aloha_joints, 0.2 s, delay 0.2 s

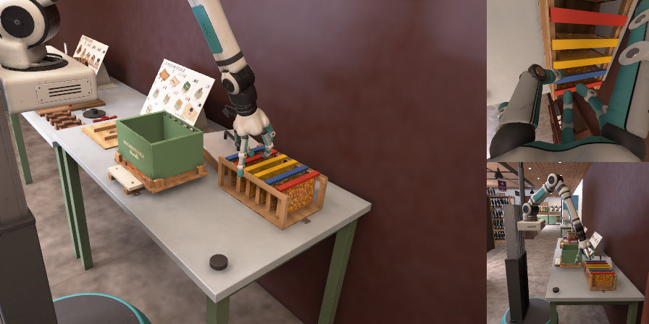R joints 34 46 108 54 12 -34, 565 -285 210, 36 -4 -93, 58 -77 26, 30, tips 0 -23 147, 113 -37 129, 13 19 146, -13 18 146, -112 -37 129. Torso joints 886. Base. Camera -189 -1037 718, 60 65 -46, 75 -65 6
[0.587, 0.803, 1.878, 0.939, 0.208, -0.595, 0.19, 0.000, -0.023, 0.147, 0.113, -0.037, 0.129, 0.013, 0.019, 0.146, -0.013, 0.018, 0.146, -0.112, -0.037, 0.129, 0.886, 0.000, 0.000, 0.000]

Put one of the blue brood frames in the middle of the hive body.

[0.445, 0.854, 1.857, 0.637, 0.090, 0.026, 0.19, 0.000, -0.023, 0.146, 0.113, -0.037, 0.129, 0.013, 0.019, 0.146, -0.013, 0.018, 0.146, -0.113, -0.037, 0.129, 0.886, 0.000, 0.000, 0.000]
